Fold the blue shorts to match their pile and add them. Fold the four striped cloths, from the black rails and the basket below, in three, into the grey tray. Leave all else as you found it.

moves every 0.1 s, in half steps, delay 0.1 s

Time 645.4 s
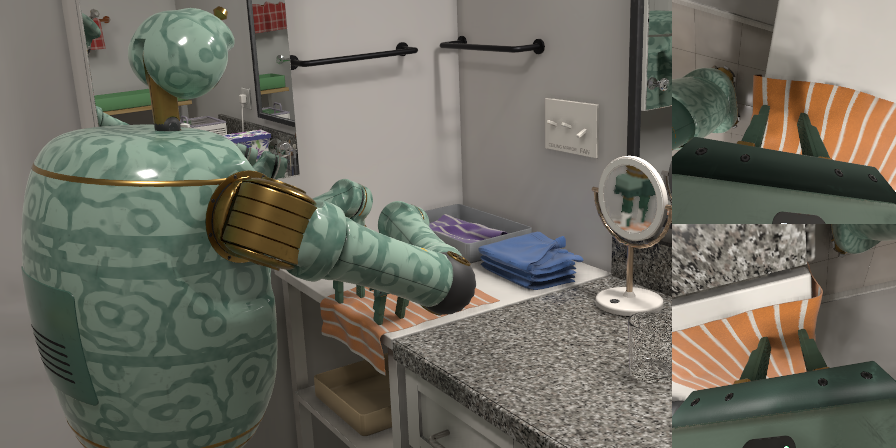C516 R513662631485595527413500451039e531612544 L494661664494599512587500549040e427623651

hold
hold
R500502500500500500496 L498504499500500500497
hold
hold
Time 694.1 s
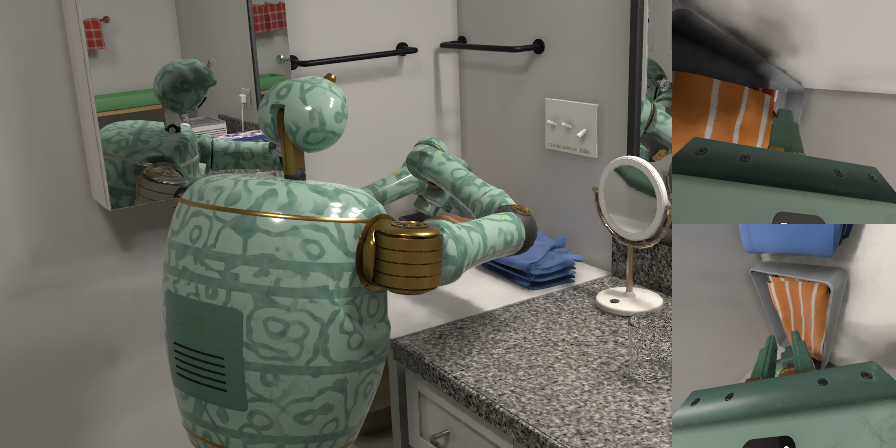C516 R563630716542564564441573466021e570617619 L558645773538559572557424532000e479623692

L494472489498502499500
L490472487
L486474486499502497500
L487474484
L485478485
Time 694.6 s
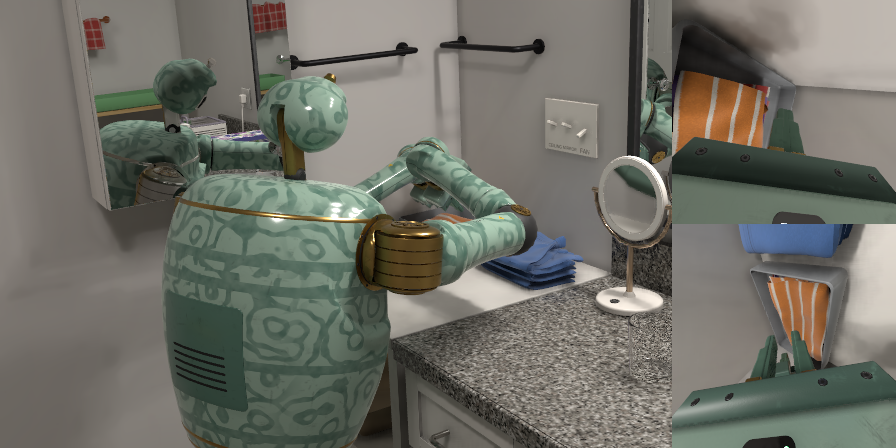C516 R563630716542564564441573466021e570617619 L557638770540559570557424532000e476627694

L485480485501502498500
L486486486
L489488489
L494494493498500499500
hold
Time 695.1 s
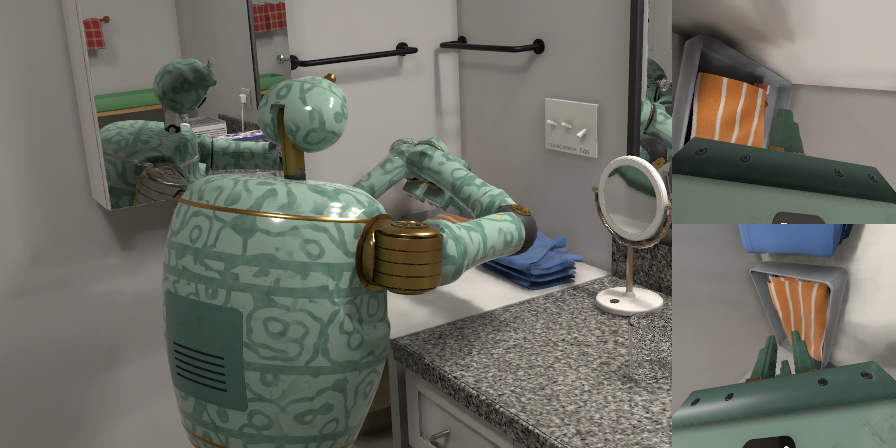C516 R563630716542564564441573466021e570617619 L553633766541558570556423531000e473632694

L498498499
hold
R498498499500500500508 L498498499500500500510
R499496497 L497494497501500498500
R499492497500500500523 L496488494502500496521
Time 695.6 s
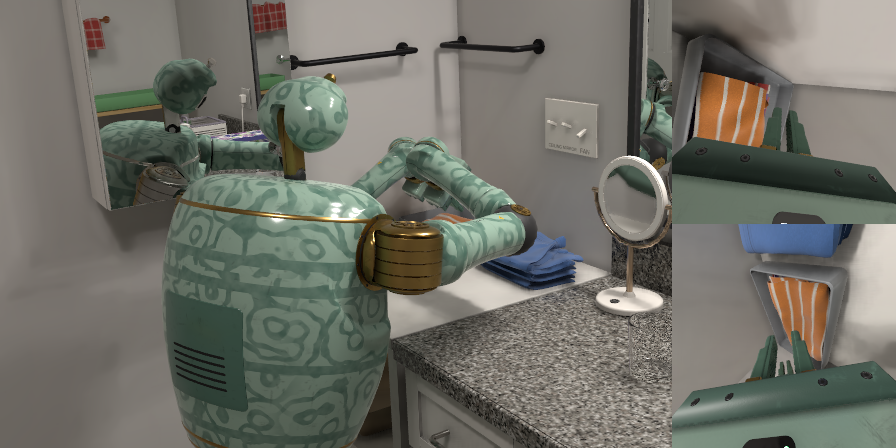C516 R563630716542564564441573466021e570617620 L553633766541559569556423532009e473632694

R498490495 L494480489504500495500
R498488495500500500514 L494476484505500493520
R498486495 L494476484504502491500
R499486493500500500515 L493474486504502491521
R499486493 L491474485504500491500
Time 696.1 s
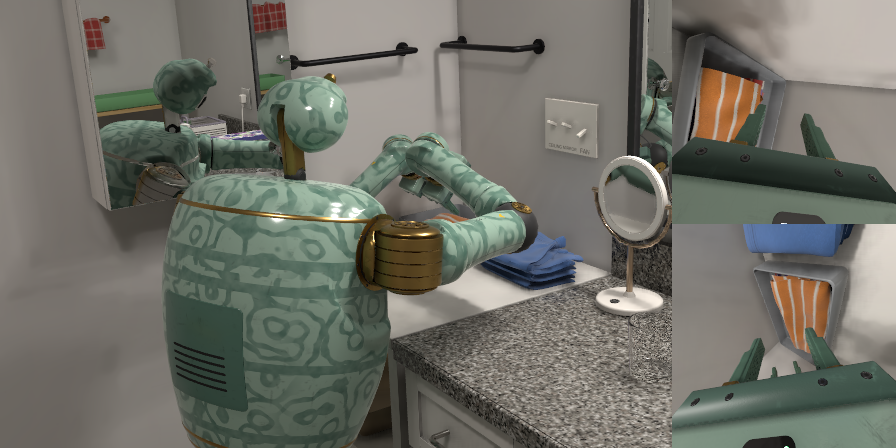C516 R563627715542564564441573465071e571615619 L551628762546553571551419528064e471635694

R498486495500500500507 L491474485503500493509
R498488495 L494478489502500494500
R499490497 L495486491502500494500
hold
hold
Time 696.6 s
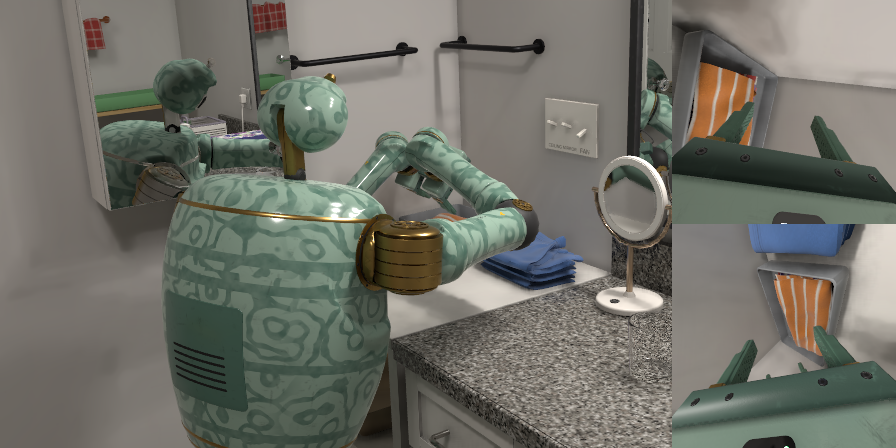C516 R563624714542564564441573465080e571614619 L550623759549549572546415526080e470638694

hold
B497500499
B489501495
B477503490
L496492494 B466505486
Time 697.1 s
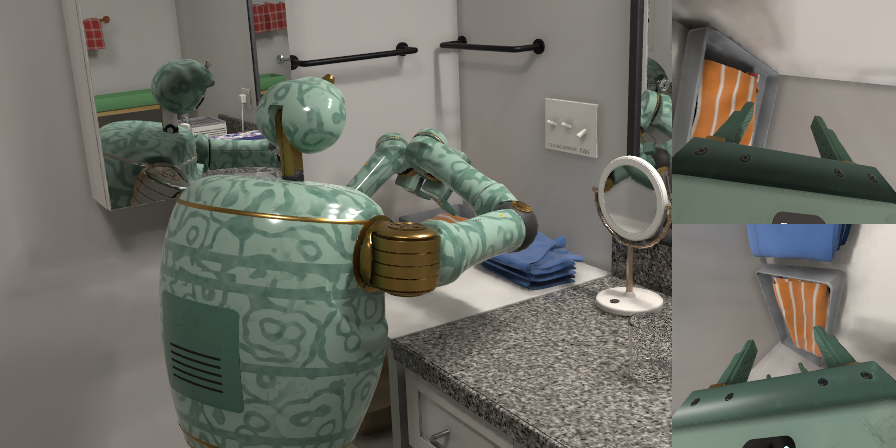C516 R562625711543565563440573466080e570614617 L550624757550549572546415526080e469638692

R494494493 B456507481
B448508478
B441508475
B438509473
B437509473
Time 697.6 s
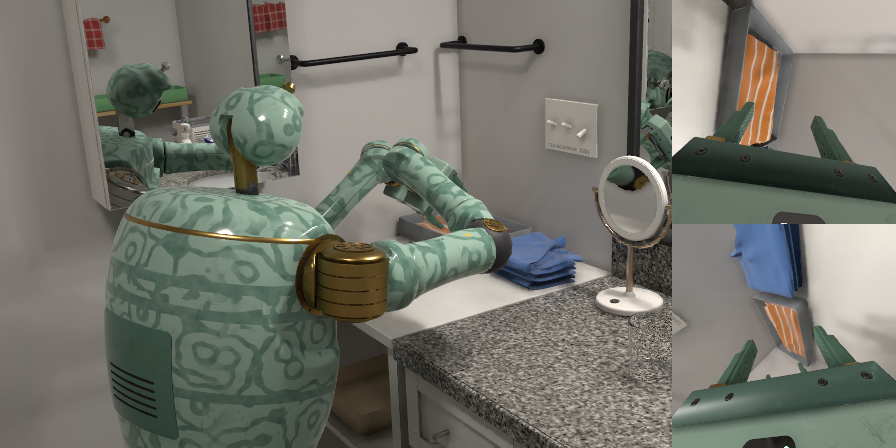C516 R551624683548564560438573471080e553614591 L543623730555549567548415522080e458638674

B439509474
B442509476
B449507478
B457506482
B468504487
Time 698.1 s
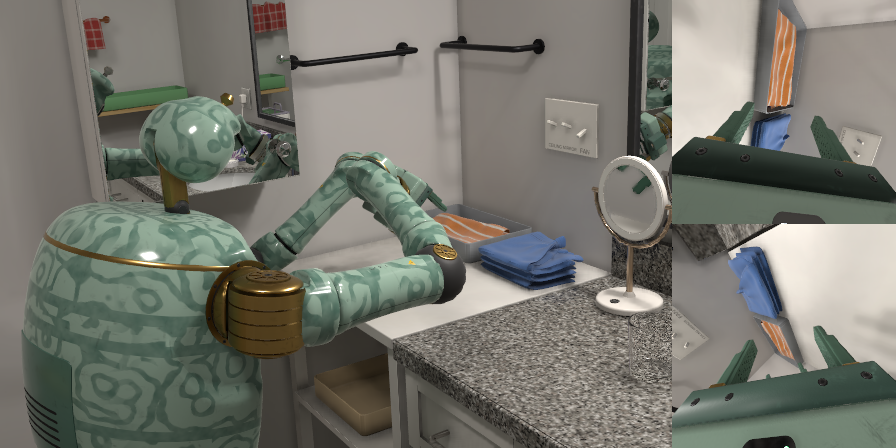C516 R538624655553564556436573476080e530614561 L533622702561548563550415517080e443638652

R501502503500500500500 B479502491
hold
hold
hold
hold
